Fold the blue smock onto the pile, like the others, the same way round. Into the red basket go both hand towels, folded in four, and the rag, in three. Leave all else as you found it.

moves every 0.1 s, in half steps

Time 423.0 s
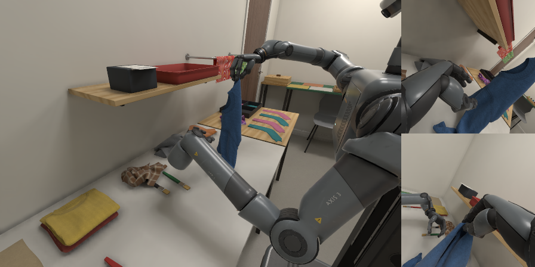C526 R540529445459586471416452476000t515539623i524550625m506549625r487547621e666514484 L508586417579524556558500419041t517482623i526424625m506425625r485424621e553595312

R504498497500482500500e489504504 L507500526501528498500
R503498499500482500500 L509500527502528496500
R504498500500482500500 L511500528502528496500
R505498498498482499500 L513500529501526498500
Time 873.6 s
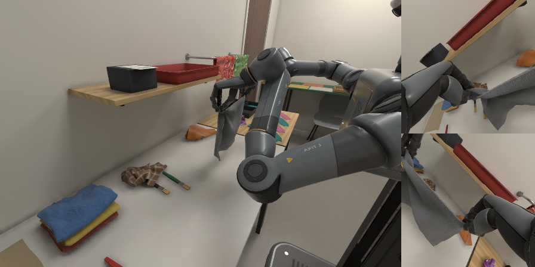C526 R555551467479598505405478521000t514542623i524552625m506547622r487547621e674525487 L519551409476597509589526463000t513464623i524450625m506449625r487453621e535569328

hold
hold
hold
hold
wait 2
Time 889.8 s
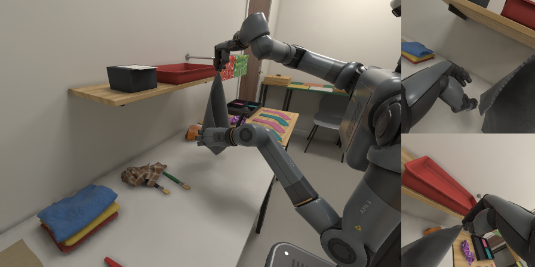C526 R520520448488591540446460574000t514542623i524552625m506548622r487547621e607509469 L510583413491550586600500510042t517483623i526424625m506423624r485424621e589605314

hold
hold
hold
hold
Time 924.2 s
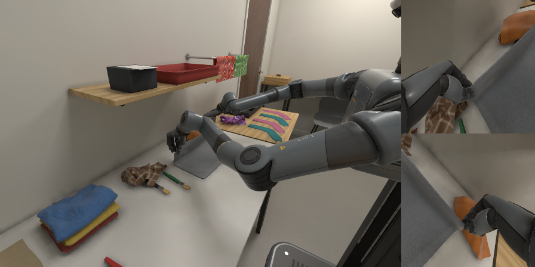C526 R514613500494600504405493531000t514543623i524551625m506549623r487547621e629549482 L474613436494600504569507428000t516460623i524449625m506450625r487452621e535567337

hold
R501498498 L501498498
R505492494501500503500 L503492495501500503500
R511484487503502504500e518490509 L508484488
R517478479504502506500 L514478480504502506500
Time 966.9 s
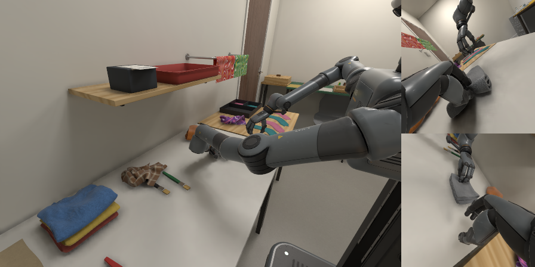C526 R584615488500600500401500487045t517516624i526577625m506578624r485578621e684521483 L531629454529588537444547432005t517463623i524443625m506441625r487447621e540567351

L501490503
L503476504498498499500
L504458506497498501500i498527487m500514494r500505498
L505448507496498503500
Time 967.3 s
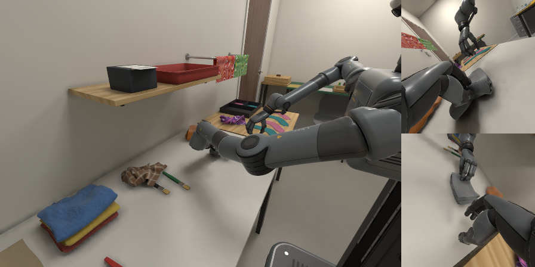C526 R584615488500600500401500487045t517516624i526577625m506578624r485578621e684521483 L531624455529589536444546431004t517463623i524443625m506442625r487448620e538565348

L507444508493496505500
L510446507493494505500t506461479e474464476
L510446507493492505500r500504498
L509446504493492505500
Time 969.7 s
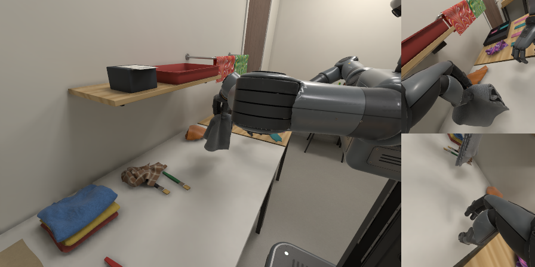C526 R584615488500600500401500487045t517516624i526577625m506578624r485578621e684521483 L526570441496597523522523405004t515465623i524446625m506443624r487448621e525521317

L489470481500474500500
L492472480498474499500
L492474480497474501500
L491474482497474501500
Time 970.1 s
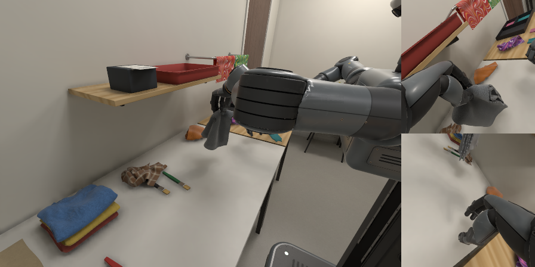C526 R584615488500600500401500487045t517516624i526577625m506578624r485578621e684521483 L524564437491597521540522411004t514465623i524446625m506443625r487448621e525519314

L489474481498474499500
L489476481500474500500
L490478479500474500500e504482497
L490478479498474499500
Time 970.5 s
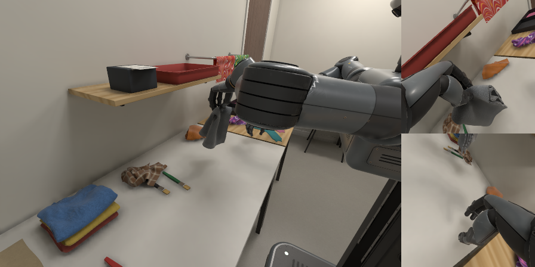C526 R584615488500600500401500487045t517516624i526577625m506578624r485578621e684521483 L522559433488598519556522420003t514465623i524446625m506443625r487448621e526517313

L490478479497474501500t509459478
L490484484497478501500
L493486488498482499500
L495492491500488500500
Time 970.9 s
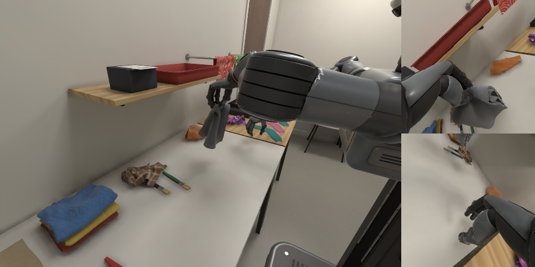C526 R584615488500600500401500487045t517516624i526577625m506578624r485578621e684521483 L519555429486598515569521431003t513465623i524447625m506443625r487447621e526514314

hold
hold
Li498524488
hold
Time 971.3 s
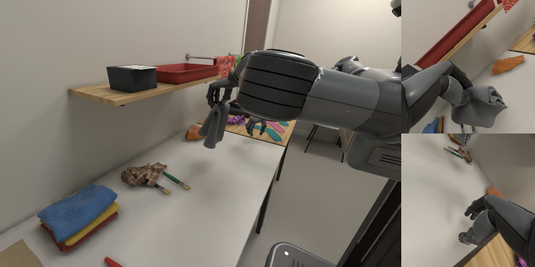C526 R584615488500600500401500487045t517516624i526577625m506578624r485578621e684521483 L519555428485598515570521432003t513465623i524447625m506443625r487447621e526514314

hold
hold
hold
hold
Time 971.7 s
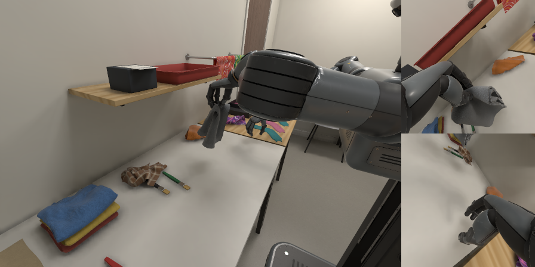C526 R584615488500600500401500487045t517516624i526577625m506578624r485578621e684521483 L519555428485598515570521432003t513465623i524447625m506443625r487447621e526514314

hold
hold
hold
hold
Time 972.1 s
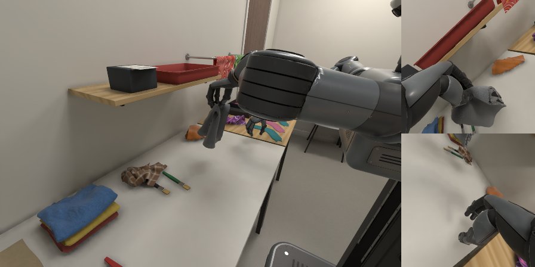C526 R584615488500600500401500487045t517516624i526577625m506578624r485578621e684521483 L519555428485598515570521432003t513465623i524447625m506443625r487447621e526514314

hold
hold
hold
hold
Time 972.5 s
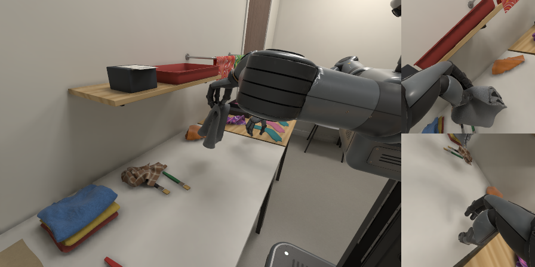C526 R584615488500600500401500487045t517516624i526577625m506578624r485578621e684521483 L519555428485598515570521432003t513465623i524447625m506443625r487447621e526514314

hold
hold
hold
hold
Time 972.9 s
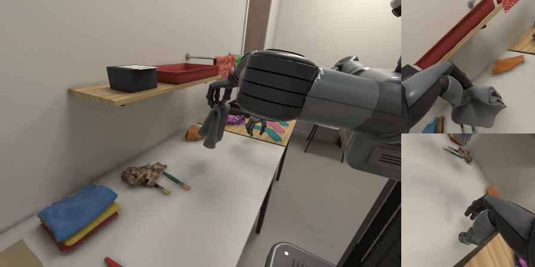C526 R584615488500600500401500487045t517516624i526577625m506578624r485578621e684521483 L519555428485598515570521432003t513465623i524447625m506443625r487447621e526514314

hold
R500498500 L500496500
R500490500e500488500 L500490500e500488500
R500480500e500478500 L500480500e500478500
R500472500e500470500 L501472498e500470500
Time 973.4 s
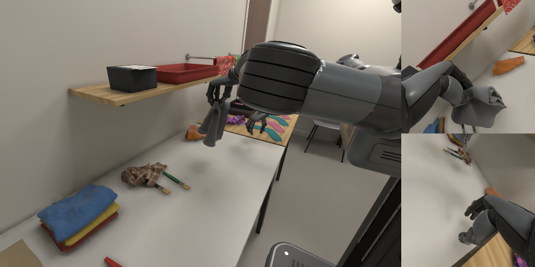C526 R584612488500600500401500487045t517516624i526577625m506578624r485578621e684518483 L519552428485598515570521432003t513465623i524447625m506443625r487447621e526511314

R503466499e500464500 L501464498e500464500
R502456501e500456500 L500456500e499458502
R500448500e501452498 L500448500e501452503
R500448500e501452498 L500448500e502454501
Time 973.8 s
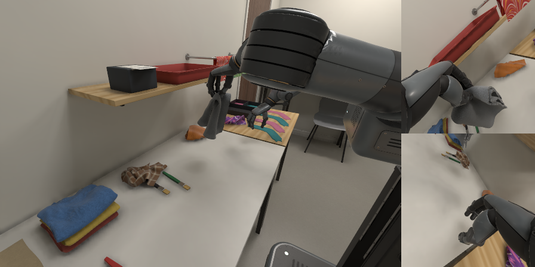C526 R584602488500600500401500487045t517516624i526577625m506578624r485578621e684509482 L519542428485598515570521432003t513465623i524447625m506443625r487447621e526503314

R501454498e501458498 L500454500e500458500
R501458498e500460500 L500458500e499460502
R500456500e500458500 L500456500e500456500
R499458502e500458500 L501456498e500456500
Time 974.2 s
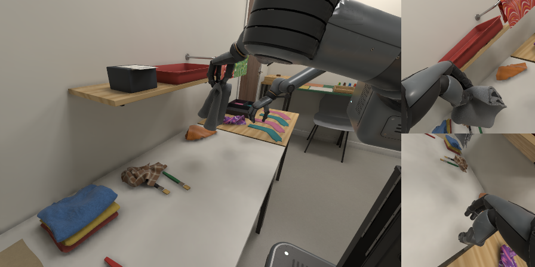C526 R584592488500600500401500487045t517516624i526577625m506578624r485578621e685500482 L519532428485598515570521432003t513465623i524447625m506443625r487447621e526493314

R500458500e499458502 L501458498e500458500
R501458498e499456502 L500456500e499456502
R500454500e500456500 L502454501e499454502
R500454500e500456500 L502454501e499454502
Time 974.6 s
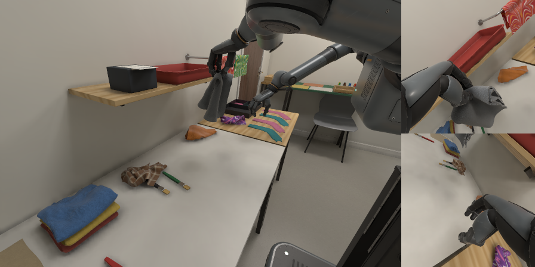C526 R584582488500600500401500487045t517516624i526577625m506578624r485578621e685490482 L519522428485598515570521432003t513465623i524447625m506443625r487447621e526484314

R500456500e500454500 L500456500e500454500
R500454500e498454499 L500454500e500454500
R500456500e500456500 L501454498e500456500
R501456498e500456500 L501456498e500456500
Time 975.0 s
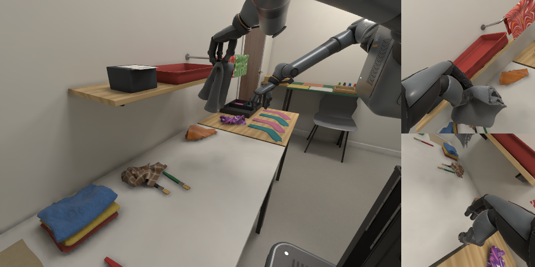C526 R584573488500600500401500487045t517516624i526577625m506578624r485578621e684481482 L519513428485598515570521432003t513465623i524447625m506443625r487447621e526474314

R501456498e500458500 L500458500e500456500
R500458500e500458500 L500458500e499458502
R500458500e499458502 L500456500e500458500
R500454500e500454500 L500454500e500454500
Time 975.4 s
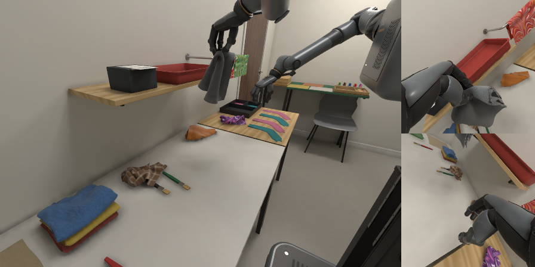C526 R584563488500600500401500487045t517516624i526577625m506578624r485578621e684471482 L519503428485598515570521432003t513465623i524447625m506443625r487447621e526465314

R500454500e500454500 L500454500e500454500
R500454500e500454500 L501454498e500454500
R500456500e500456500 L501454498e500456500
R500460500e500460500 L500460500e500458500
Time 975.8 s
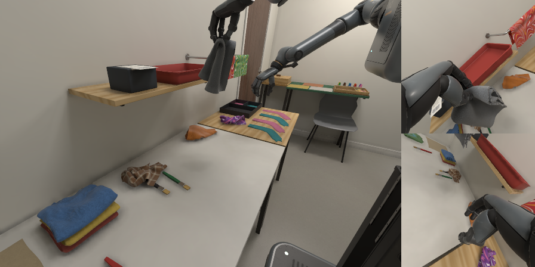C526 R584554488500600500401500487045t517516624i526577625m506578624r485578621e684461482 L519494428485598515570521432003t513465623i524447625m506443625r487447621e526455314

R500468500e499464502 L500468500e499464502
R500478500e496472503 L500476500e499470502
R500488500 L500486500
hold
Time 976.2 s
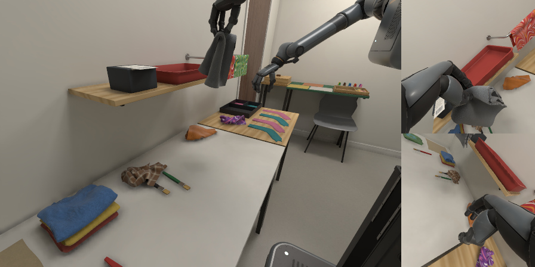C526 R584550488500600500401500487045t517516624i526577625m506578624r485578621e684456483 L519490428485598515570521432003t513465623i524447625m506443625r487447621e526449314

hold
R500496500
hold
hold
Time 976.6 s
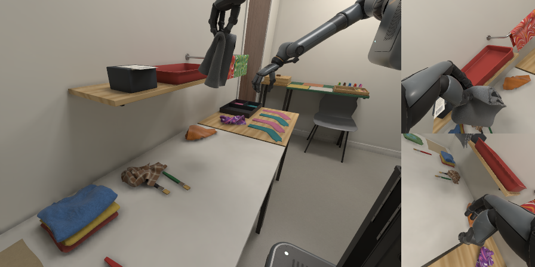C526 R584550488500600500401500487045t517516624i526577625m506578624r485578621e684456483 L519490428485598515570521432003t513465623i524447625m506443625r487447621e526449314

hold
B502500500
B510500500
B524500500
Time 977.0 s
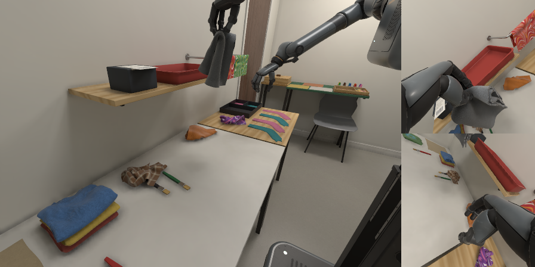C526 R583549489500600500401500487045t517516624i526577625m506578624r485578621e683456483 L518489429484598515570522432003t513465623i524447625m506443625r487447621e525449315

B538500500
B548500500
B552500500
B552500500
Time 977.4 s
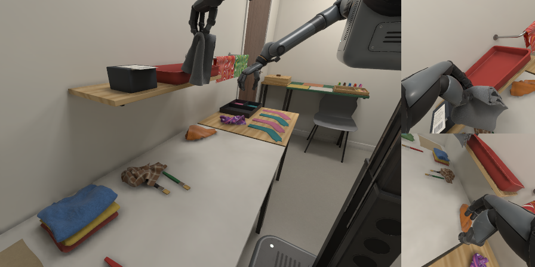C526 R564550501500600500401500487045t517516624i526577625m506578624r485578621e667456493 L498490441485598515570521432003t513465623i524447625m506443625r487447621e509449325

B547500500
B537500500
B522500500
hold
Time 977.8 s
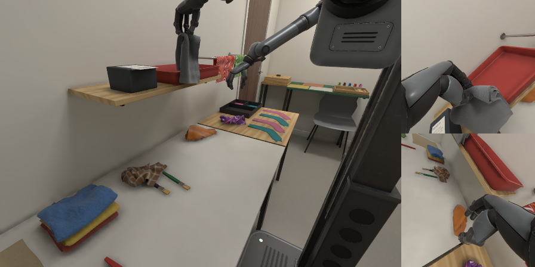C526 R552550508501600500401501487045t517516624i526577625m506578624r485578621e653456502 L486490449485598515570521432003t513465623i524447625m506443625r487447621e495449333

hold
B500500500
hold
hold
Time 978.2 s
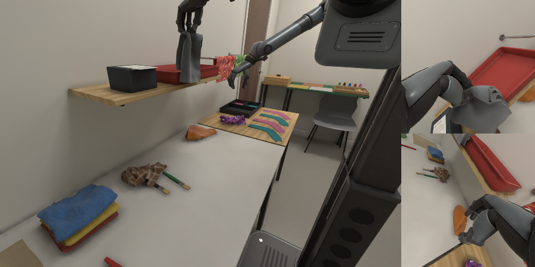C526 R554549507500600500401500487045t517516624i526577625m506578624r485578621e653456502 L489489447485598515570522432003t513465623i524447625m506443625r487447621e495449333

hold
hold
hold
hold
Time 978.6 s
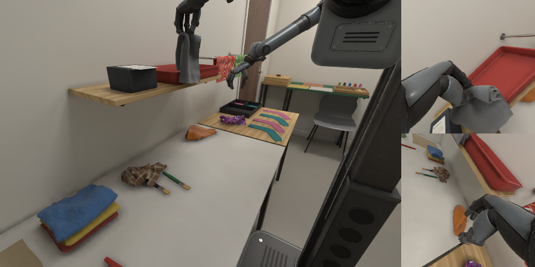C526 R553550507500600500401500487045t517516624i526577625m506578624r485578621e653456502 L487490448485598515570521432003t513465623i524447625m506443625r487447621e495449333

hold
hold
hold
hold
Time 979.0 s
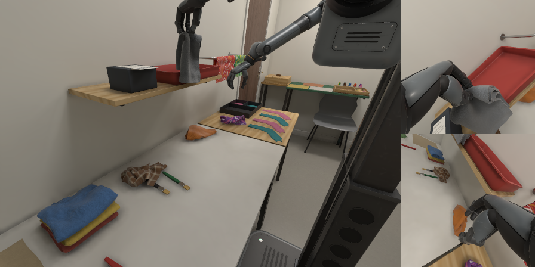C526 R553550507500600500401500487045t517516624i526577625m506578624r485578621e653456502 L488489448485598515570521432003t513465623i524447625m506443625r487447621e495449333

hold
hold
hold
hold
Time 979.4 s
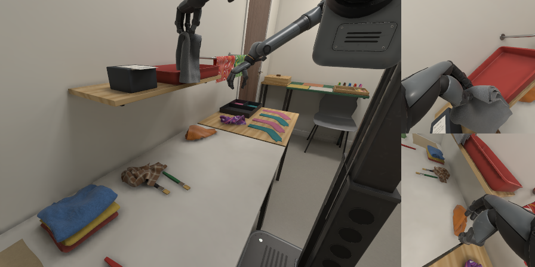C526 R553550507500600500401500487045t517516624i526577625m506578624r485578621e653456502 L488489448485598515570521432003t513465623i524447625m506443625r487447621e495449333

hold
hold
hold
hold
hold
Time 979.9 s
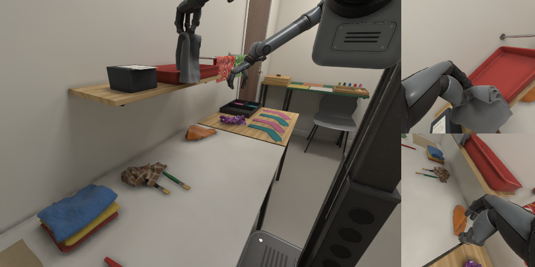C526 R553550507500600500401500487045t517516624i526577625m506578624r485578621e653456502 L488489448485598515570521432003t513465623i524447625m506443625r487447621e495449333

hold
L498490504502498501500
L496480507503496504500
L494468513505494507500
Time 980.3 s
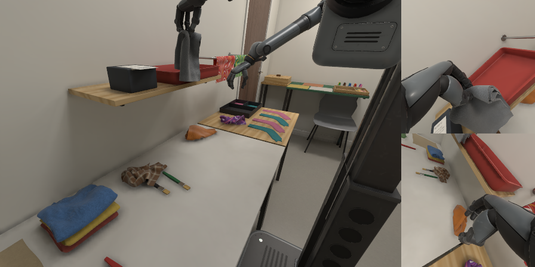C526 R553550507500600500401500487045t517516624i526577625m506578624r485578621e653456502 L487487448484597516571523433003t513465623i524447625m506443625r487447621e495448334

L489460517507492508500
L481460520508492511500
L476468522508492511500
L467476522508492511500
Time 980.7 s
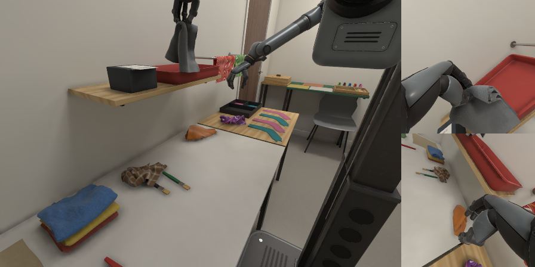C526 R553550507500600500401500487045t517516624i526577625m506578624r485578621e653456502 L483480453476595520572531438003t513465623i524447625m506443625r487447621e495447338

L462484523508492511500
L460488523509494509500m500515493e499500515
L461492525507494508500
L461492525506494510500i498524487
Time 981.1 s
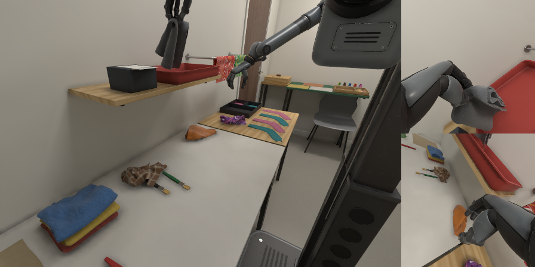C526 R553550507500600500401500487045t517516624i526577625m506578624r485578621e653456502 L475476458469592524573539444004t513465623i524447625m506443625r487447621e494447342

L461496525506494510500
L461500525507496508500
L459504524505498507500
L459506524505498507500
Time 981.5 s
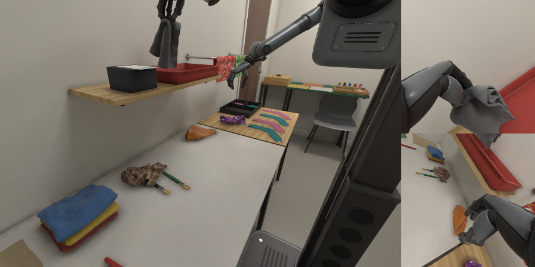C526 R553550507500600500401500487045t517516624i526577625m506578624r485578621e653456502 L466476464463589526572545448004t513465623i524447625m506442625r487447621e494450347

L461510525505498507500
L460514523505496507500e500510522
L462516523505496507500
L464518523505498507500
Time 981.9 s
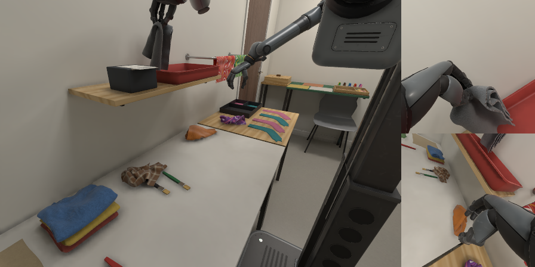C526 R553550507500600500401500487045t517516624i526577625m506578624r485578621e653456502 L457479469458586528571551451004t513465623i524447625m506442625r487447621e494453352

L468528520504498504500
L474536516
L480540513
L488536507
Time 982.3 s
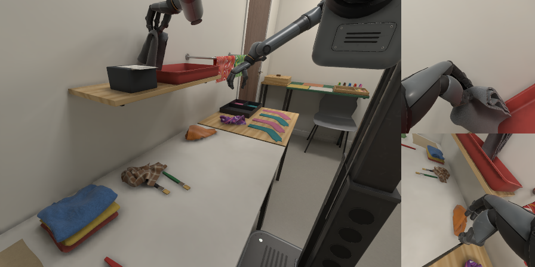C526 R553550507500600500401500487045t517516624i526577625m506578624r485578621e653456502 L451486473457585529570552452004t513465623i524447625m506442625r487447621e494458356

L492524503
L497512501
L500504500
hold
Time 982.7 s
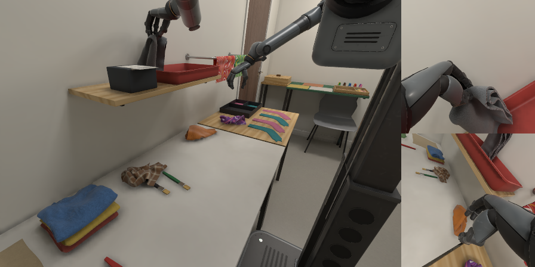C526 R553550507500600500401500487045t517516624i526577625m506578624r485578621e653456502 L450490474457585530570553452004t513465623i524447625m506442625r487447621e494460357

hold
L501498498
hold
hold
